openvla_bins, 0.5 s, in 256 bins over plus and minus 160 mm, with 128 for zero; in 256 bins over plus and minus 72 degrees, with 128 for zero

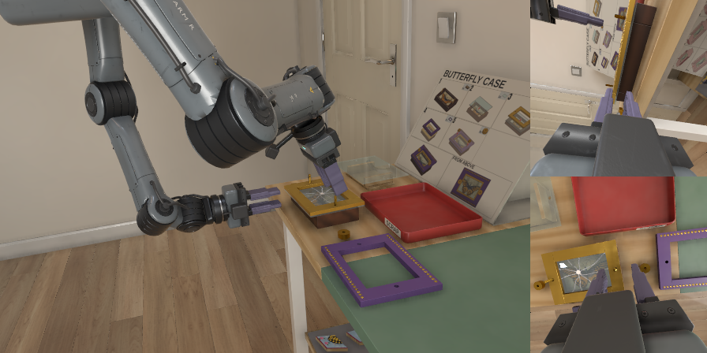R 148 15 1006, 43 81 40, 28 31 -91, 45. L 23 52 1133, 96 -18 23, 9 94 34, 22. Base. Camera 474, -9 -93 -35

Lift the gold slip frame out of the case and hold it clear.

127 131 139 128 128 128 122 128 128 128 128 128 128 61 128 128 128
